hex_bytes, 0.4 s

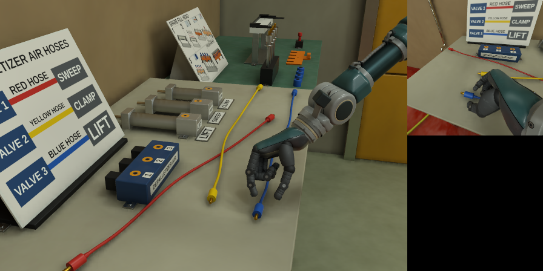R 118 440 710, -17 79 -59, -96 1 29, 17, tips 15 24 124, 15 70 126, 6 43 74, -10 40 66, -22 39 59. Base. Camera 1332, 0 41 91, 100 1 0

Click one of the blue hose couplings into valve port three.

7E3804821800800800CF5800800800800800800800800800800800800800800800800800800
